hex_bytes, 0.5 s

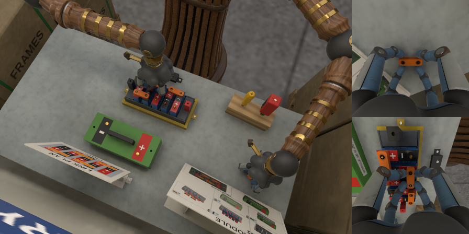R -73 949 452, -2 100 1, 93 1 38, 32, tips 0 -25 178, 26 1 178, 1 26 178, -26 0 178. L 330 1059 105, 0 100 0, 26 0 96, 51, tips 0 35 179, 36 0 179, 0 -35 179, -36 0 178. Base. Camera 1897, 0 95 31, 100 0 0

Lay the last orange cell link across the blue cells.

800800800800800800CA97FA78181788081D81C81787D8187967E9812800800800800800800D3D8007AC8007BD800801800856800843800801800800800
